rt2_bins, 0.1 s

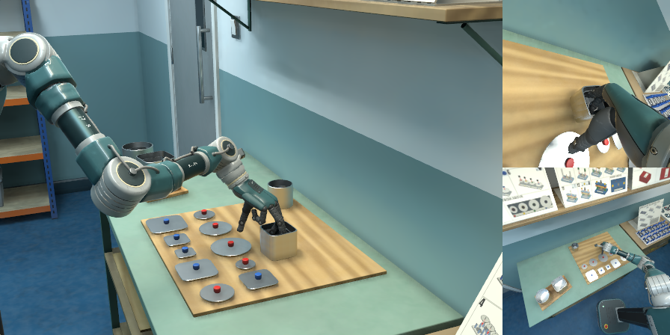R 169 -652 881, 0 1 -100, -27 -96 0, 79, tips 15 -12 123, 20 103 125, 5 61 120, -12 104 122, -21 37 55. Base. Camera -1221 -682 1510, 95 4 -32, 3 -100 -2

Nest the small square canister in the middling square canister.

0 128 128 127 128 128 128 48 128 128 128 128 128 128 128 128 128 128 128 128 128 128 128 128 128 128
